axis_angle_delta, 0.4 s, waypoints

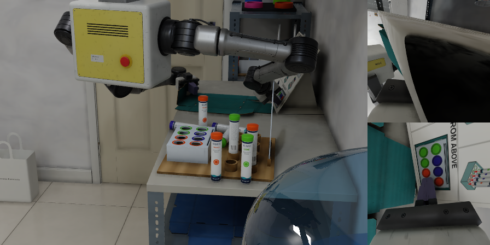R 455 -445 910, 66 -37 -65, 31 -66 69, 0. L 476 -76 906, -65 -75 -13, 75 -66 1, 0. Base. Camera -1527 -894 1528, 86 38 -34, 40 -92 0

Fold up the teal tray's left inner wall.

right position: 0.6 -0.9 -0.1; rotation: -0.78 -0.62 -0.07 0.6; gripper: 0.5
left position: -0.3 -0.3 0.1; rotation: -0.51 -0.56 0.65 0.2
base: 0.0 0.0 0.0
